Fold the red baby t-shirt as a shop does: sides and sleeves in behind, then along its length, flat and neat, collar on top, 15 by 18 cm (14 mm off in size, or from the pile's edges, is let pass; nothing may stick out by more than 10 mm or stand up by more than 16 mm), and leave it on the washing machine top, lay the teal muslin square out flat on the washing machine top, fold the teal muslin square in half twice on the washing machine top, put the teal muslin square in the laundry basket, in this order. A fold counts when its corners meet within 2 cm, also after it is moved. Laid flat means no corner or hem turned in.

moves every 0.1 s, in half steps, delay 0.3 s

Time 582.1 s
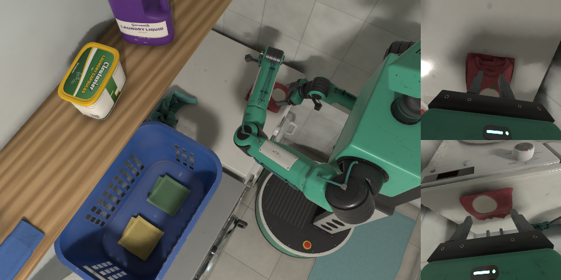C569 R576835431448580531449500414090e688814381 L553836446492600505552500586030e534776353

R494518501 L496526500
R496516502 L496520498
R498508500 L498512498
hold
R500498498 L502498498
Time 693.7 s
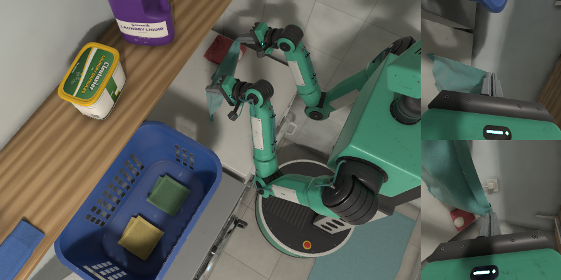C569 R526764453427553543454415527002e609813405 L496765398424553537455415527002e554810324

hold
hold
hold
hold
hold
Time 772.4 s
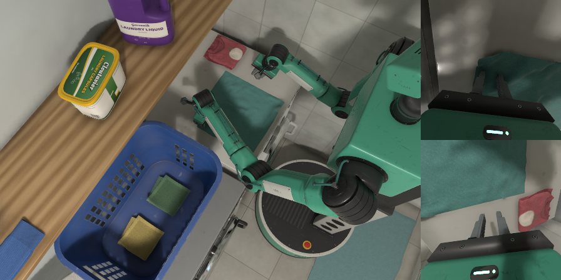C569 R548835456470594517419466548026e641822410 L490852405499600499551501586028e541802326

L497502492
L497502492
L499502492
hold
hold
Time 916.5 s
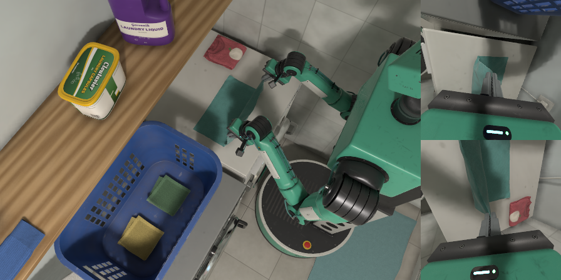C569 R552816442460589523420454539002e644822409 L515817377460589523426454550002e582821305

R468528521493498487500 L466528519491502487500
R468528519493498487500 L468528519493500487500
R470526520493500487500 L468526517493500487500
R472526518493500487500 L471526516493500487500
R475526516493498487500 L473526516493502489500
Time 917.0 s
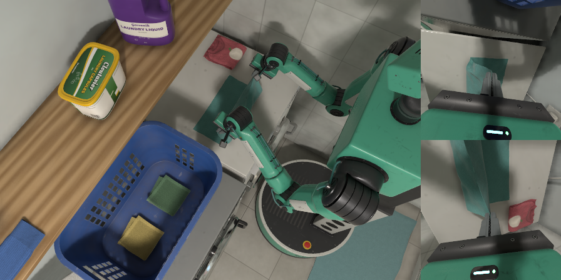C569 R541822449472595516414468540002e631820414 L504823383473595516422468553002e572818314

R477524516493498487500 L475524516493502489500
R477524516493500489500 L477524514493500489500
R479524514493500489500 L477526512493500489500
R481524512495500490500 L479524512495502490500e478484526
R481522510495498490500 L481522510495502490500
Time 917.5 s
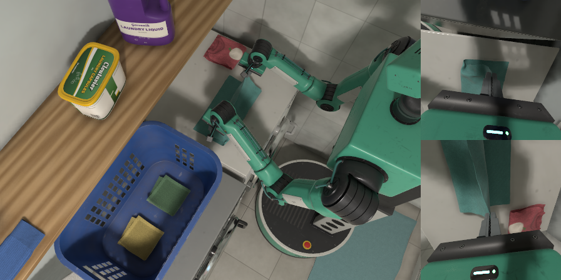C569 R534830454483598509411481541002e622816418 L496830388483598509419481556002e563814320

R483522511495498492500 L485522509495500492500
R485520511495500492500 L485520509495500492500
R487518509497500494500 L485520507497500492500
R490514505497500494500 L488516505497500494500
R496510502 L494510501
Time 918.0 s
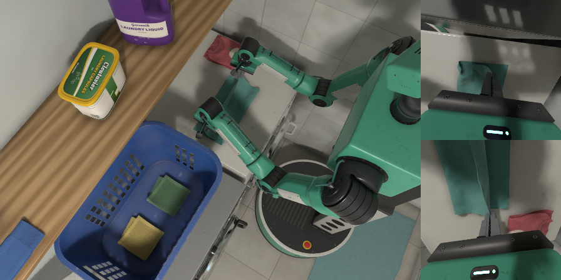C569 R529836457492600505409490541002e614813421 L492837391491600504419490557002e558811325

hold
L502496498500500500500
hold
hold
hold
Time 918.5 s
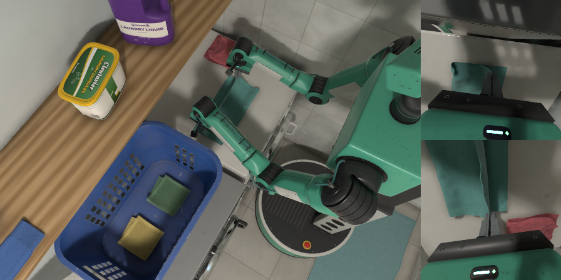C569 R527839458495600502409495541002e612812422 L489840392495600502418495557002e556809327

hold
hold
R502496498e499496510 L502496496
hold
R502496498
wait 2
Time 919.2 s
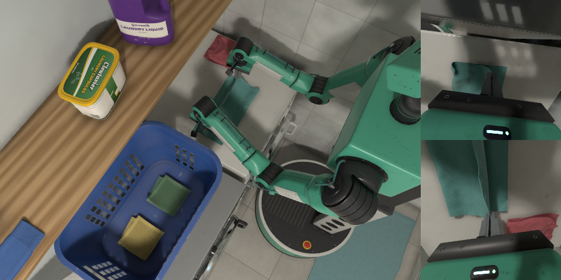C569 R527839458495600503409495541002e613811423 L490839392495600502418495557002e556809326

hold
hold
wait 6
R500502500498500498500 L498502500498500498500
R496506504497500494500 L496506504497500494500
R494508505497502492500 L494510505497500492500
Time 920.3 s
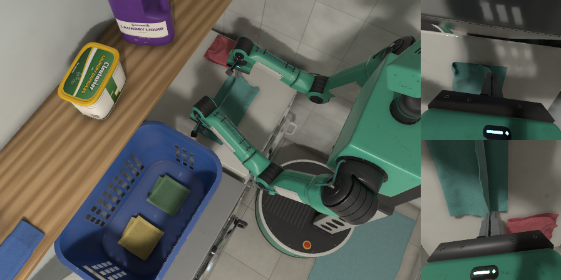C569 R527839458495600503409495541002e613811423 L489839392495600502418495557002e556809326

R494512505497502492500 L492512505495500492500
R492512505495502492500 L490514505495500490500
R491512507495502492500 L490514505495500490500
R491512507495502492500 L489514507495500490500
R491514507495502490500 L489514507493500489500
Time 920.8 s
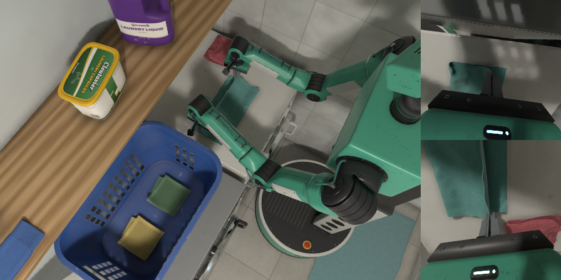C569 R525842459502600499409502542002e608809425 L487842393502600498418503557002e551805330

R491514507495502490500 L489514507493500489500
R492512505495502490500 L489514507493500489500
R492510505493502489500 L489512507495500490500
R494508503495502490500 L492510505495500490500
R496506504495500492500 L492510503495500492500
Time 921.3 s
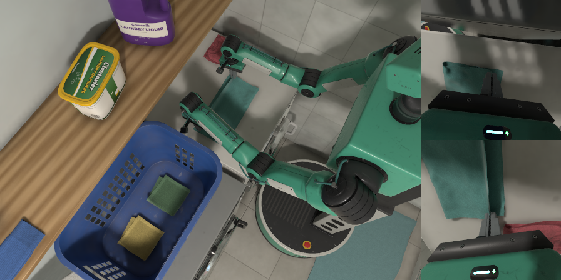C569 R522846461511599494411513543002e601804428 L484847396512599492419515557002e544799335

R498504502497500494500 L494506501497500494500
L498502500498498496500
R500500498
L502498498500500500500
hold
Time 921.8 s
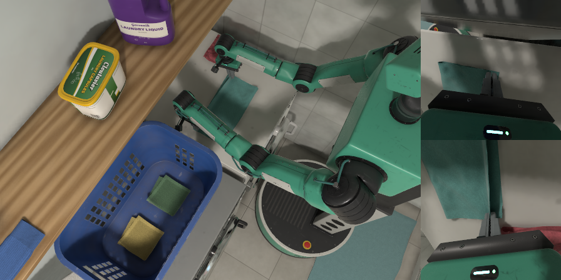C569 R520848463518598489412521543002e596800430 L482850397519597488420523556002e539793339

hold
R500498500500500500510 L500498498500500500510
R498498502 L498498500
R496496502 L496498502
R496496502500500500504 L496498502500500500504
R496498502 L496500502
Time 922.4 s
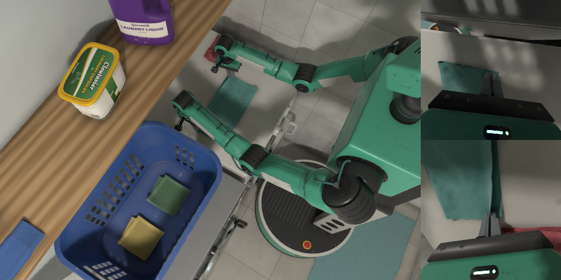C569 R520848463518598490412521543012e596799430 L481850397519597488420523556012e539793339

L496498502
R500498500
hold
R500498498500502500500
hold
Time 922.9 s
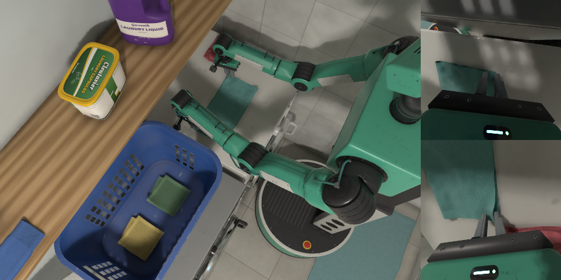C569 R519848464518598490412521543016e594798431 L480850398519597488420523556016e537791340

hold
R498496502 L498498500502500502500
R494496503502500502500 L494500503
R490496505504500504500 L490500503502500504500
R487498507504498504500 L490498505504500504500
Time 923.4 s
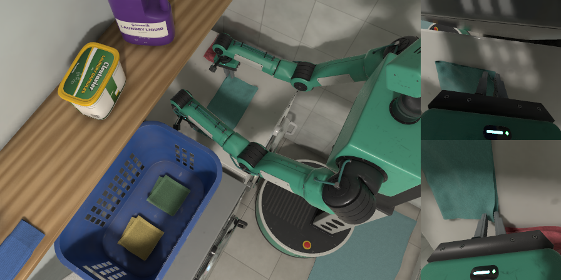C569 R518848464518598489413521544016e594798431 L480850398519598489420522556016e537791340

R487498507504498504500 L492498505503500506500
R490498505503500506500 L492496503503500506500
R494496503503500508500 L494496503503500506500
R496492504505500508500 L494492501505500508500
R496486502505500508500 L496486502505500510500
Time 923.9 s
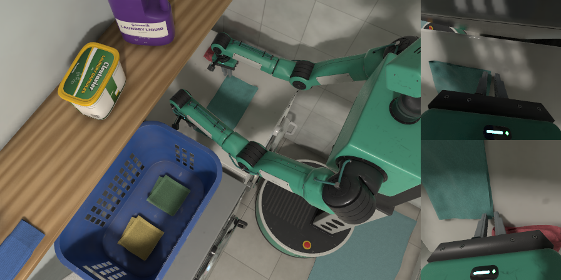C569 R515848466514599492412516544016e593796432 L477850400515598491419517556016e537790340

R496480502507500511500 L496480500507500511500
R498478500507500511500 L498478500507500511500
R500480498507500511500 L502478498505500510500
R502480496505500510500 L504480496505500510500
R504482496505500508500 L504480496505500508500
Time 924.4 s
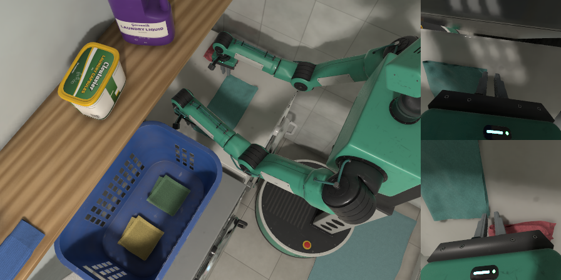C569 R513845467506600497411507545016e596799430 L475847401507600496418508557016e539794338

R506482495505500508500 L508482497505500508500
R506482495505500508500 L508482497505500508500
R509484493505500506500 L510484495505500506500
R509484493505500506500 L510484495505500506500
R509486491503500506500 L513486493503500506500
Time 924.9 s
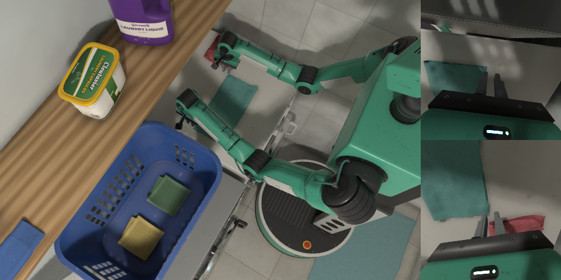C569 R514841466497600502411497545016e601803428 L476843400499600501418499557016e544799335

R511490493503500506500 L511486493503500506500
R509490493503500506500 L510488495503500506500
R509492493 L508490495
R504492494502500502500 L506494497502500502500
hold
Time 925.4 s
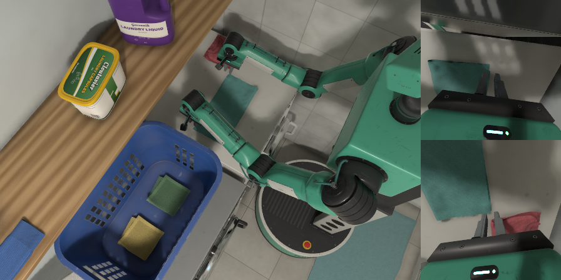C569 R516838464491599506411490545016e605807426 L479839399493600505418491557016e548803332

hold
hold
R502498498 L504498498498506502500
L510500499498512502496
L512500501498516502500e502500502
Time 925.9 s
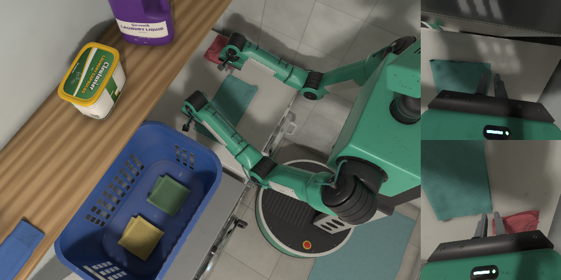C569 R517837464490599507411488545016e606807425 L480838399491599506418490557016e549804331

L512502501498520502500
L514504503498522502500
L514506501498524500496
L514508501498526500500
L514510501498526502494
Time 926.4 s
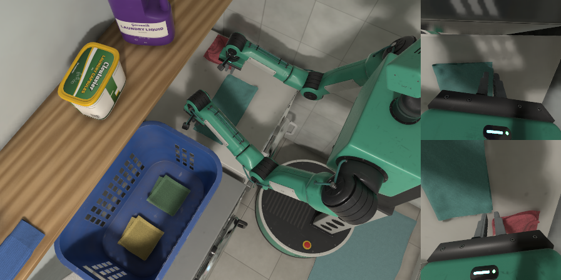C569 R517837464490599506411488545016e606807425 L482839400490599505428490569012e549805330

L514512503498526502500
L514512503498528502500
L514516501496530502500
L512520501496530502500
L512526503498530502500
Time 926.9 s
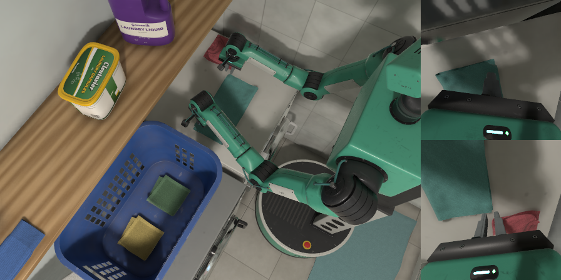C569 R517837464490599506411488545016e606807425 L486843401491599505450491586000e549806327

L510528503498528502500
L508522499498524502500
L504512498500518502500
L496506498500510500500
L490502497500504500500
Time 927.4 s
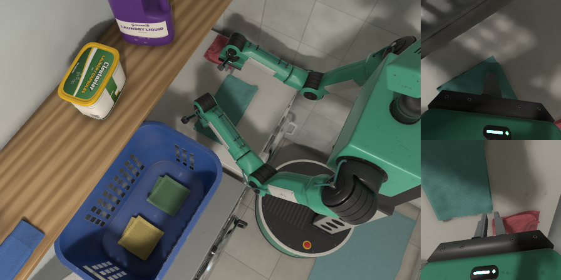C569 R517837464490599506411488545016e606807425 L488849402491599504471493595000e548806324

L482498495
L481498492
L477498490
L475498490
L475498492
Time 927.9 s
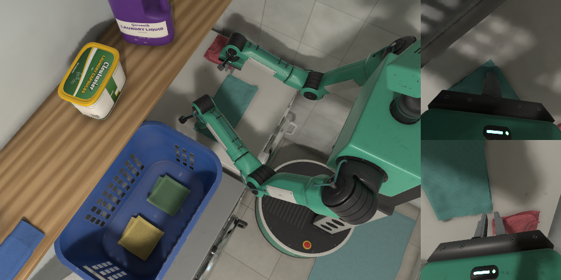C569 R517837464490599506411488545016e606807425 L484850401491599505476493597000e545805323

L479498492
L488498495
hold
hold
L502498498
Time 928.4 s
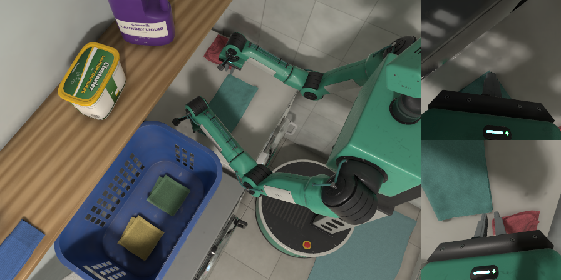C569 R517837464490599507411488545016e606807425 L479850399491599505475493597000e542803323

hold
L502502498
L502506498
L500510500
L500510500
L500508498
L502508498
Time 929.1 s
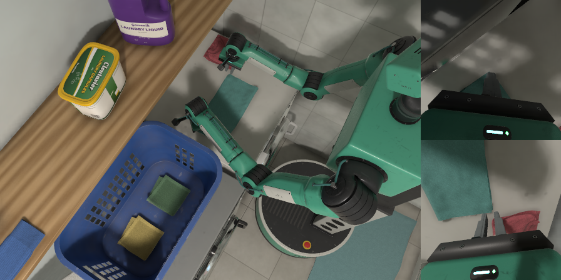C569 R517837464490599507411488545016e606807425 L479851399491599505475493597000e542803323

L502506498
hold
hold
hold
hold
hold
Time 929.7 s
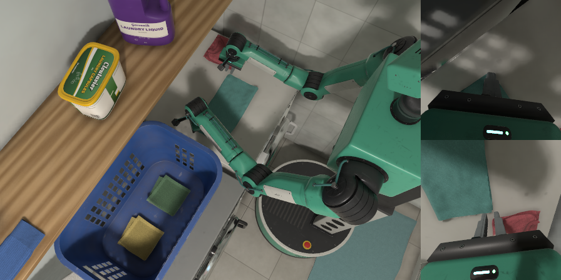C569 R517837464490599507411488545016e606807426 L478852399491599505476493597000e542803323

L502504498
hold
hold
L502506498
hold
hold
L502504498
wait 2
R502498500500500500497 L504496498
L504486498
R502498498500500500497 L506482499500502500500
R502498498500502500496 L506480499500506500500
R502498496500504502500 L508484501500514500500
R500500496500506502500 L510488503500522502500
